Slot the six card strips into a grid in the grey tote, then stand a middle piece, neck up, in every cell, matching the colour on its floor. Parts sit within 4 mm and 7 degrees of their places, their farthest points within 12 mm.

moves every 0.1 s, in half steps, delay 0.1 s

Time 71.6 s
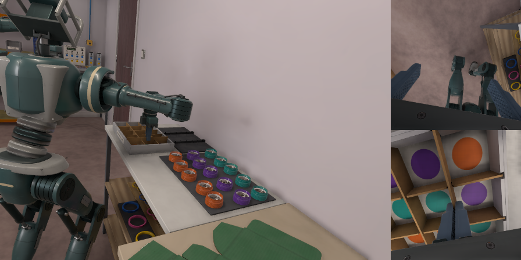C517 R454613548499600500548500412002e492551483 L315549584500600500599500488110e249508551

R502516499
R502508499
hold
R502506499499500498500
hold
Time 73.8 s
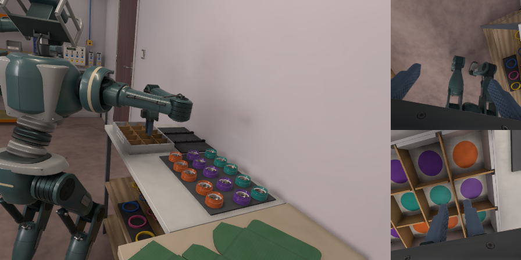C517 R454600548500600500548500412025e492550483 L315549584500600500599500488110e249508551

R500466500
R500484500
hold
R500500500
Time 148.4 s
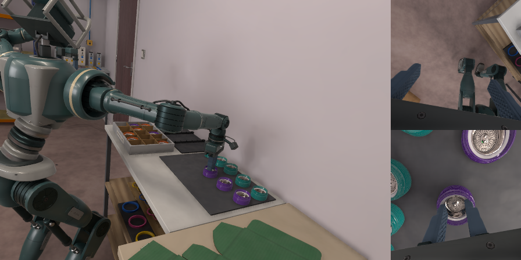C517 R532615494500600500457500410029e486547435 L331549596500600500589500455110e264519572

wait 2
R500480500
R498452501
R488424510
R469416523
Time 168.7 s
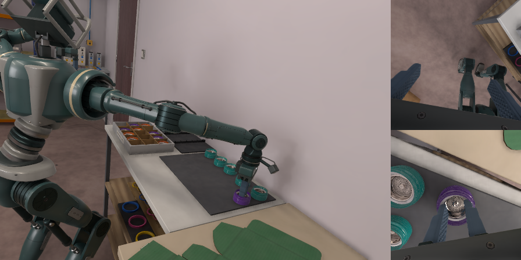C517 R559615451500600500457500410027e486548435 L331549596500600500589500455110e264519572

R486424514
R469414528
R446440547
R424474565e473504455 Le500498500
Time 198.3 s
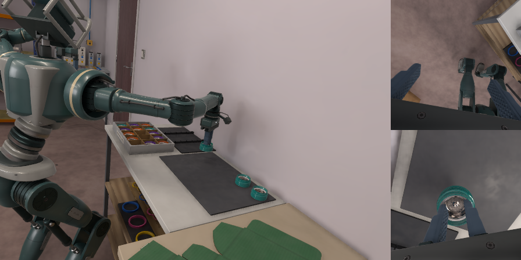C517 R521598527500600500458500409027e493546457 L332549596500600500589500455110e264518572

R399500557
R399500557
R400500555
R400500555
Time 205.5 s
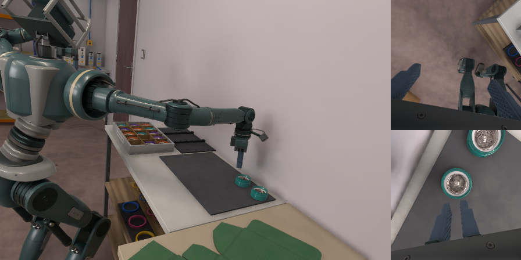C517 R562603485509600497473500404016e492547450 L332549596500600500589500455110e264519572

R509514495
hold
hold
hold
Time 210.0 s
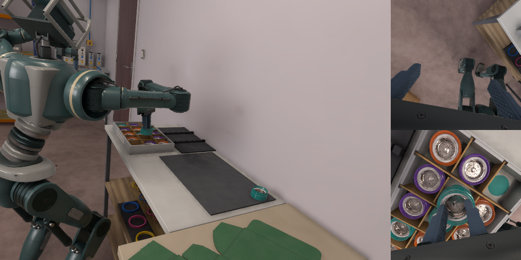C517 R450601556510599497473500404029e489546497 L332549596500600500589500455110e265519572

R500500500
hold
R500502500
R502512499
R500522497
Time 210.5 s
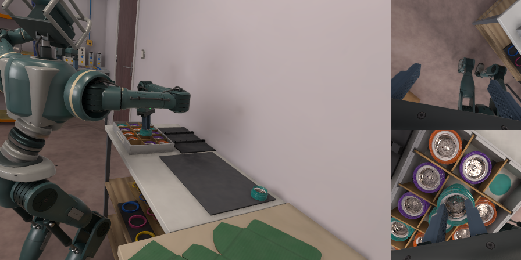C517 R450602556510599497473500404029e489546497 L332549596500600500589500455110e265519572

R500528497
R500530500
R500538500
R500542500
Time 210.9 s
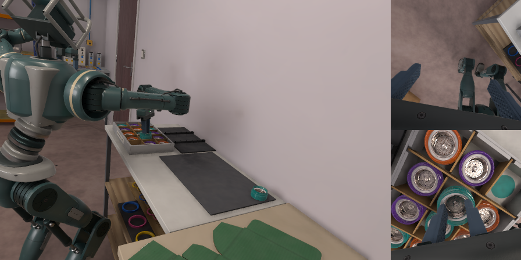C517 R450608556510599497473500404029e489549497 L332549596500600500590500455110e265519572

R502540499
R500530500
R500516500
hold
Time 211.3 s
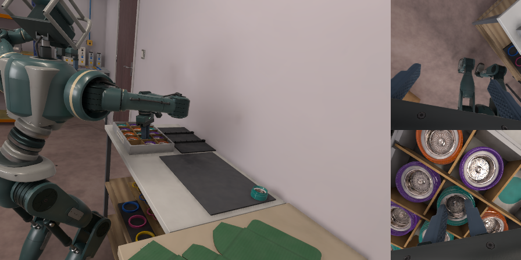C517 R450615556510599497473500404029e489552497 L332549596500600500589500455110e265519572

hold
R500508500500500500495
hold
hold
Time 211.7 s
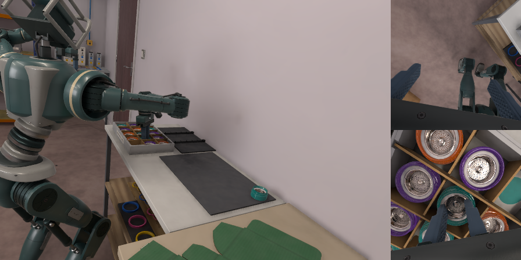C517 R450615556510599497473500404023e489552497 L332549596500600500589500455110e265519572

hold
R499506498
R499492498
R499474498500498500493
R503452497
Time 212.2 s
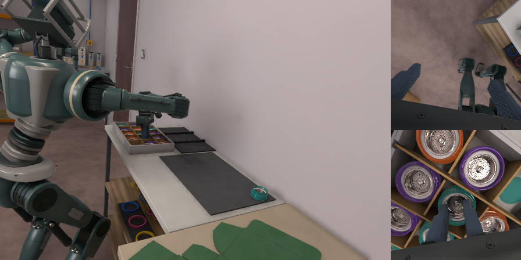C517 R450614556510599497473500404024e489551497 L332549596500600500590500455110e265519572

R512444490499500498500
R543450470e515472456
R573464447499500496500e521474422
R590480433499498496500
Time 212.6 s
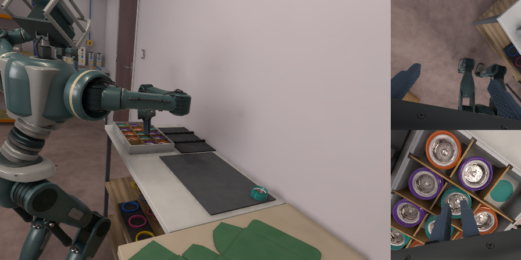C517 R456603552511599497474500404016e492546488 L332549596500600500589500455110e264518572

R592494429499498496500
R593498431499498496500
R595500429498498494500
R595500429
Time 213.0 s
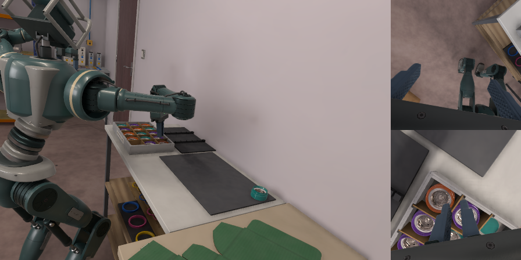C517 R475602537514599497475501403016e494546466 L332549596500600500589500455110e265519572

R595500429499498496500
R595500429499498496500
R593500431498498494500
R593500431498498494500
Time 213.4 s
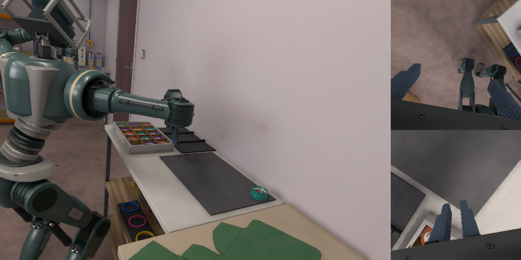C517 R495602523517598497477501403016e491547447 L332549596500600500589500455110e265519572

R595500429498498494500
R593500431
R593500431499498496500
R593500431498498494500
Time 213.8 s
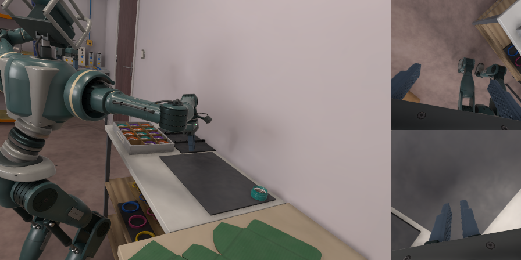C517 R514602508520598496478500403016e487548435 L332549596500600500589500455110e265519572

R595500429498498494500
R595500429499498496500
R595500429499498496500
R593500431498498494500
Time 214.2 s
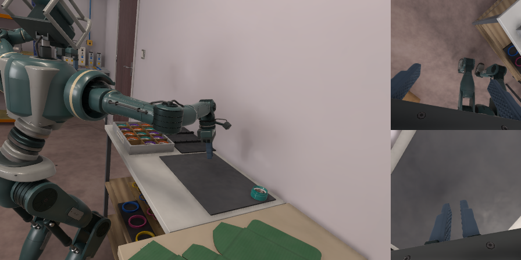C517 R534602493523597495479500402016e484547430 L332549596500600500589500455110e265519572

R592500432498498494500
R593500431498498494500
R594500432
R594500432501498494500
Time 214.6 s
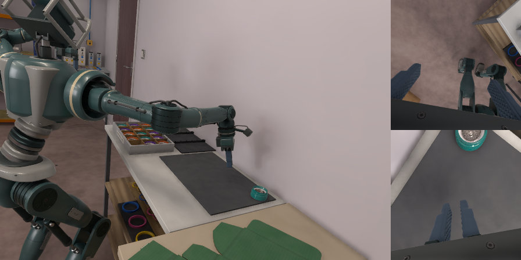C517 R554602479526596495481500402016e484547431 L332549596500600500589500455110e265519572

R588500437501498494500
R576504445498498494500
R561508457
R542514473
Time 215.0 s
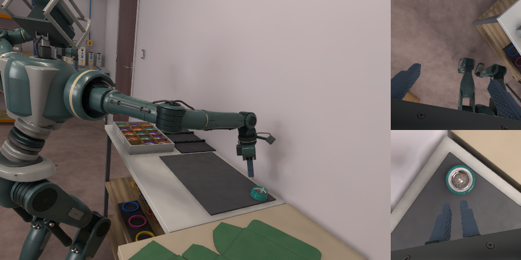C517 R571602466529595495482500402016e488548437 L332549596500600500589500455110e265519572

R524518485500500497500
R509514495
hold
hold
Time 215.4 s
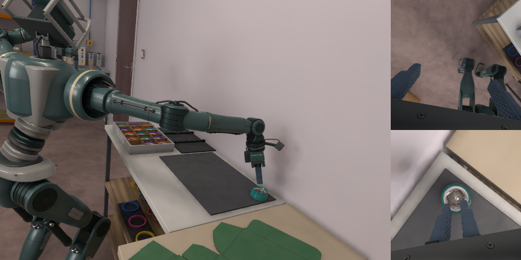C517 R576605463530595495482500402016e488548440 L332549596500600500589500455110e265519572

hold
R507516499
R512530498
R513534500
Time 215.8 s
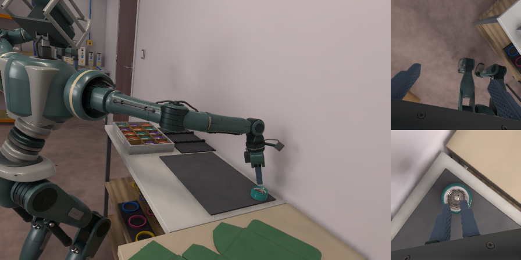C517 R577607463530595495482500402016e489549442 L332549596500600500589500455110e265519572

R509530498
R504526499
R500522500500500500518
R498514501
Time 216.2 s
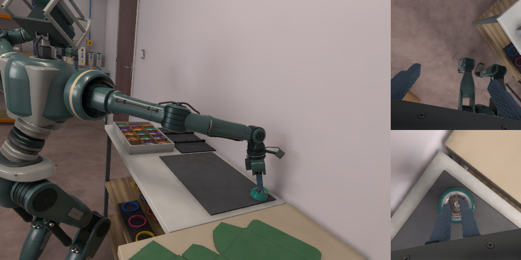C517 R578614462530595494482500402016e490550444 L332549596500600500589500455110e265519572

R501506502
hold
hold
hold
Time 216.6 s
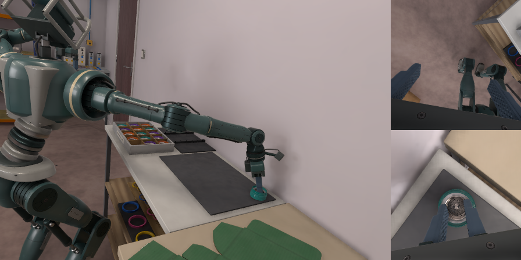C517 R578614462530595495482501402026e490550444 L332549596500600500589500455110e265519572

hold
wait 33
R500480500
R498452501
R487424506
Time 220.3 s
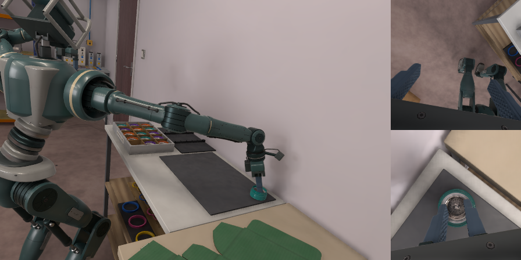C517 R578612463530595495482500402026e490549443 L332549596500600500590500455110e265519572

R469416516
R442438530
R416472543
R402494550
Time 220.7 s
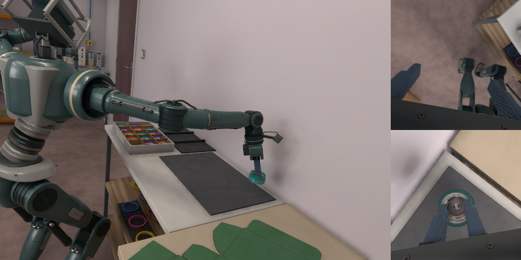C517 R570597467531595495482500402026e485547433 L332549596500600500590500455110e265519572

R398500553
R398502553e479502463
R398502553
R398502553
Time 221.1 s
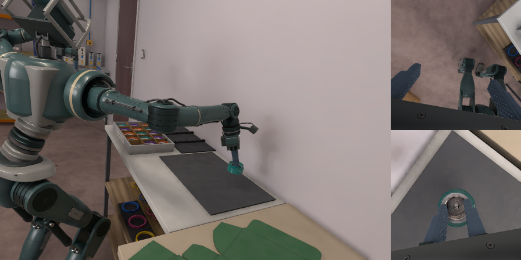C517 R549597478531595494482500402026e480546424 L332549596500600500590500455110e265519572

R398502553
R398504553
R397504554
R398502553
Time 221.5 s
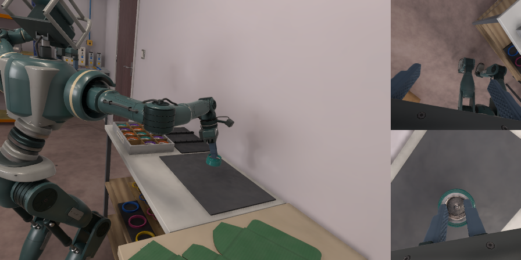C517 R528597488531595494482500402026e479545423 L332549596500600500590500455110e265519572

R400502555
R400502555
R398502553
R398502553
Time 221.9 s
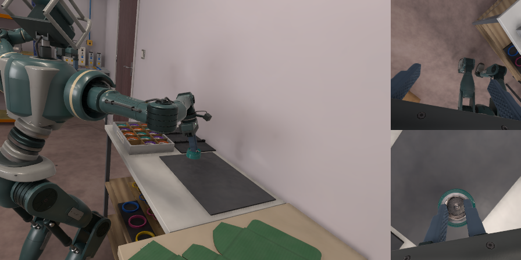C517 R506597499531595494482500402026e483545428 L332549596500600500589500455110e265519572

R400502552
R401500553
R400500552
R398502553e535510598
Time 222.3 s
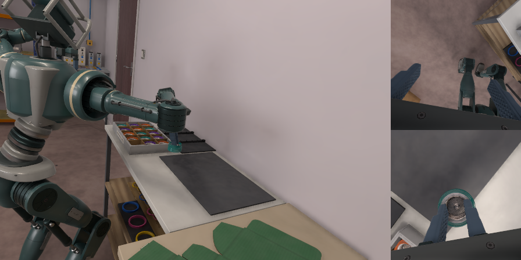C517 R485597510530595494482500402026e490548443 L332549596500600500589500455110e265519572

R400502552e529504611
R401500553
R400500552
R400500552501500502500e500492632
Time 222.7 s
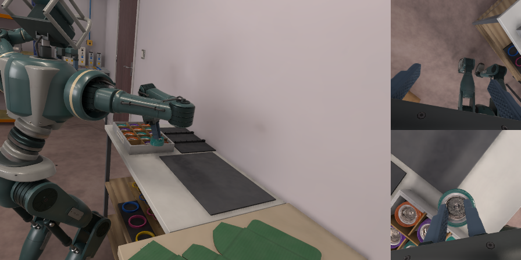C517 R464597521531595494482500402026e494550469 L332549596500600500590500455110e265519572

R406502549e487468628 Le500500500
R422504541e480456605
R440510531e478458580
R463516521e484474550
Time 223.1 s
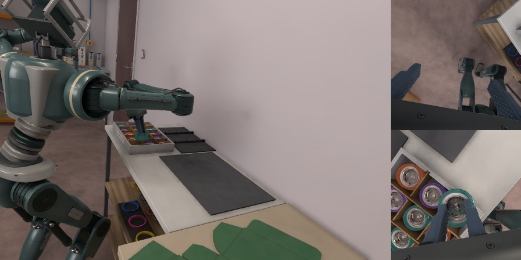C517 R446598530531595494482500402026e491542492 L332549596500600500590500455110e265519572

R481520511e490488526
R493516504
hold
hold
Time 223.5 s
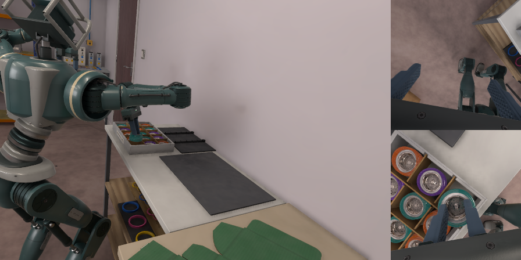C517 R443601532530595494482500402026e489541495 L332549596500600500590500455110e265519572

hold
R500502500
R503512497
R506522498
R506528498
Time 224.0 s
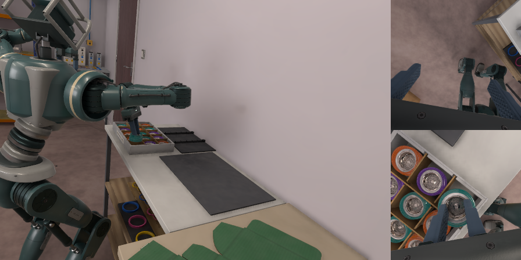C517 R443603532530595494482500402026e490542495 L332549596500600500589500455110e265519572

R503532500
R500538500
R500544500
R500540500
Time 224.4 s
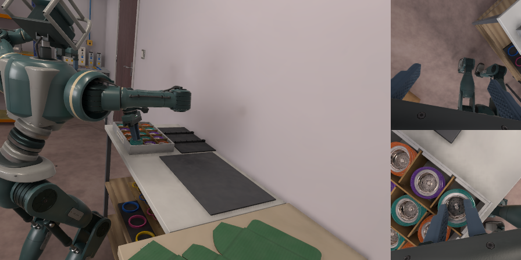C517 R443610532530595494482500402026e490546495 L332549596500600500589500455110e265519572

R500532500
R500518500
R500510500
hold
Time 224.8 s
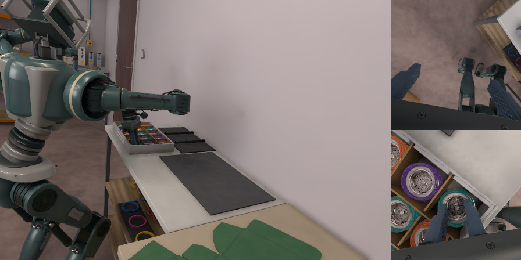C517 R443614532530595495482500402026e490548495 L332549596500600500589500455110e265519572

hold
hold
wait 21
R500510500500500500497
hold
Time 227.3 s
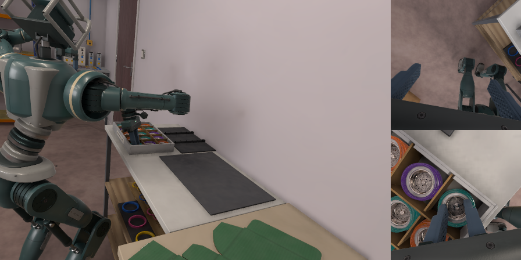C517 R443614532530595495482501402026e490548495 L332549596500600500589500455110e265519572

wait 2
R500504500
R500490500
R500472503500500500490
R501452504500500500500
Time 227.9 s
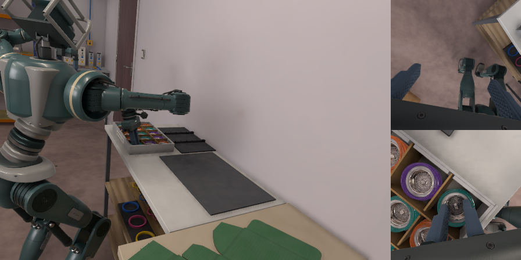C517 R443613532530595494482500402023e490547495 L332549596500600500590500455110e265519572

R498446520501500504500
R493454555503504513500
R490468589504506520500e487484529
R489484605505508522500e483492540
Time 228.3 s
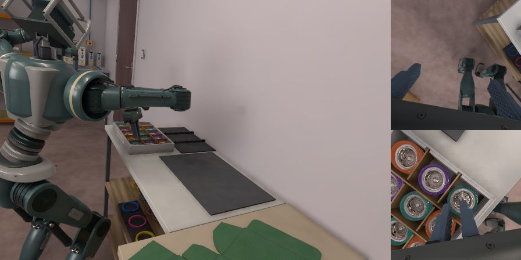C517 R443603540524597495480500402015e489543498 L332549596500600500589500455110e265519572

R488494608506508523500e483504540
R489500605506508523500e479508543
R491502596505506522500
R491508577506506516500
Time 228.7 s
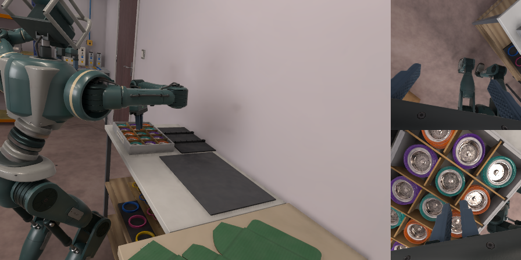C517 R440601562508600498474500403015e484543507 L332549596500600500590500455110e265519572

R493516555505504512500
R496524529504502507500
R499522511
R500514503
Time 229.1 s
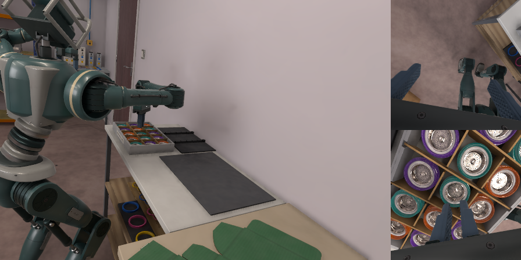C517 R439605572500600500472500404015e483547510 L332549596500600500589500455110e265519572

hold
hold
hold
R506514498
R510526497
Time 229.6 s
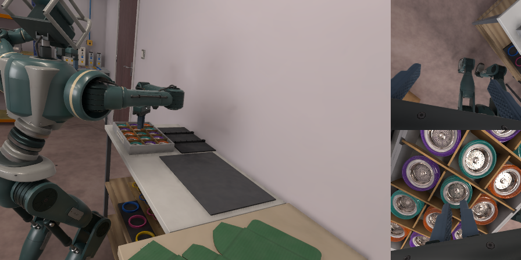C517 R439606572500600500472500404015e483547510 L332549596500600500589500455110e265519572

R510530497
R509526498
R504522499
R501518502500500500510
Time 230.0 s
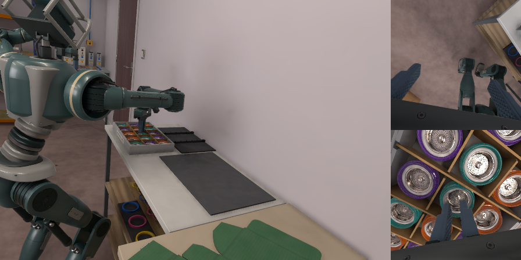C517 R441612571500600500472500404015e483550509 L332549596500600500589500455110e265519572

R500512500
hold
hold
hold
